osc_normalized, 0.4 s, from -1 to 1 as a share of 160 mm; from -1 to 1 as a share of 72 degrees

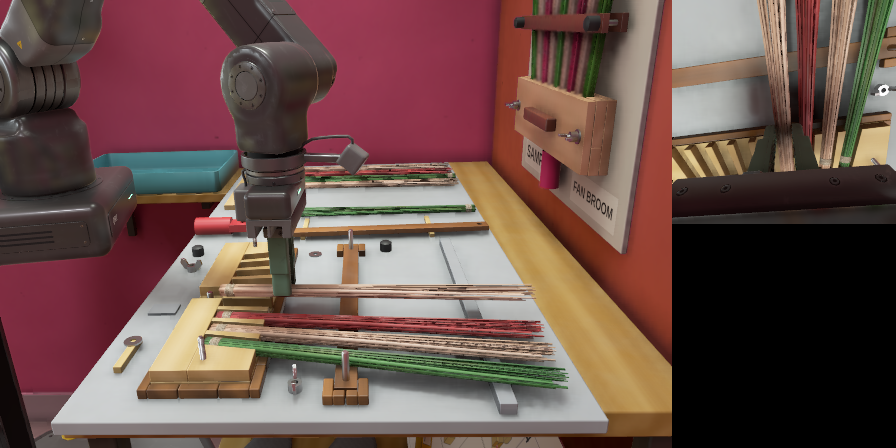R 426 -380 71, 0 0 -100, -24 -97 0, 18. Base. Camera 406 -969 349, 13 93 -34, 99 -15 -4

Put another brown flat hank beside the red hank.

[0.005, 0.005, -0.025, 0.003, 0.016, 0.000, 1.00, 0.000, 0.000, 0.000]
